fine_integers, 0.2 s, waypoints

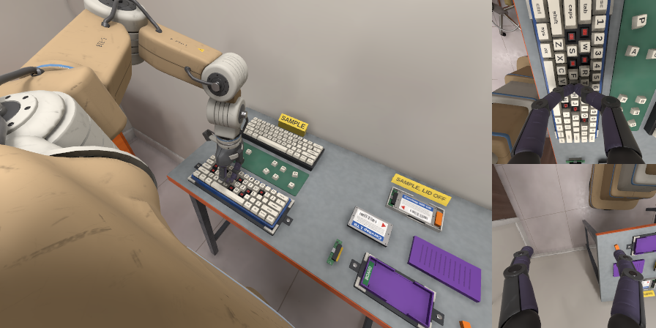R 326 -426 220, 0 0 -100, 0 100 0, 126, tips 0 -74 146, 0 74 147. L 292 367 52, 0 0 -100, 98 21 0, 0, tips 0 7 146, 0 -6 147. Base. Head 48 50. Camera 69 57 569, 43 48 -77, 74 -67 0
32633,-42572,22014,-13,-31397,-8,12610,0,-7438,14612,0,7363,14674,29231,36683,5247,-19701,-24460,-33,0,0,742,14600,0,-581,14662,0,0,0,8369,8742

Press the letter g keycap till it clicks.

32603,-42609,22013,-13,-31387,3,12610,0,-7436,14613,0,7360,14675,29165,36648,4548,-19698,-24460,-37,15,0,-858,13700,0,1919,13262,-1,0,1,8350,8732
